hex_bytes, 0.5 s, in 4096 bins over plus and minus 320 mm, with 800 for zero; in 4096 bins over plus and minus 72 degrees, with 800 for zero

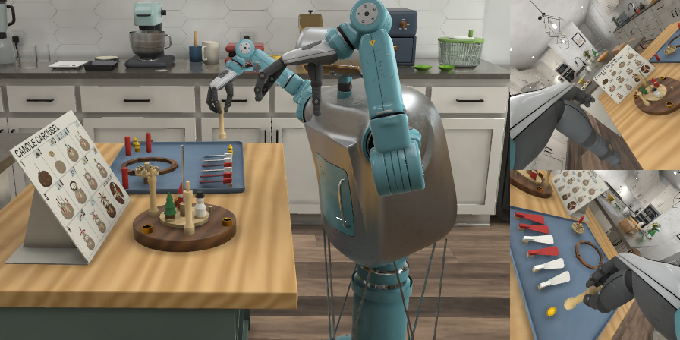R -118 456 2191, 0 100 1, -87 1 -49, 13, tips 15 32 124, 24 57 125, 6 63 125. L 67 246 1248, -25 97 3, 96 26 -12, 96, tips 15 12 123, 21 -106 124, 4 -106 125. Base. Camera 626, 0 30 96, 100 0 0

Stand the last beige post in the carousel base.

998B3B7E07FB80280BFFF800800800800800800800800800800800800800800800000800800800800800800800800800800800800
